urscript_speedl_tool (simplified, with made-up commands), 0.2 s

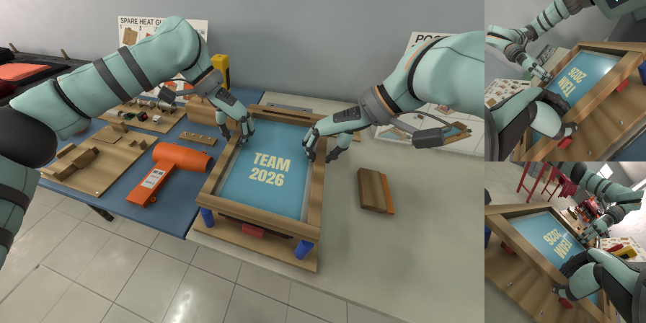R 156 274 265, 1 100 0, -94 1 34, 15, tips 13 26 104, 19 53 105, 5 53 106. L -23 276 329, 0 100 0, -94 0 34, 15, tips 13 -26 104, 20 -54 105, 5 -54 105. Base. Head 4 32. Camera 1252, -1 73 68, 100 2 0

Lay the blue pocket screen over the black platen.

right: speedl(in_tool([0.002, 0.010, 0.000, 0.00, 0.00, 0.00]), a=5)
right: rq_move(255)
right: set_thumb([0.000, 0.000, 0.000])
right: set_index([0.000, 0.000, 0.000])
right: set_middle([0.000, 0.000, 0.000])
left: speedl(in_tool([0.003, 0.010, 0.000, 0.00, 0.00, 0.00]), a=5)
left: rq_move(255)
left: set_thumb([0.000, 0.000, 0.000])
left: set_index([0.000, 0.000, 0.000])
left: set_middle([0.000, 0.000, 0.000])
set_base([0.000, 0.000, 0.00])
set_head([0.00, 0.00])
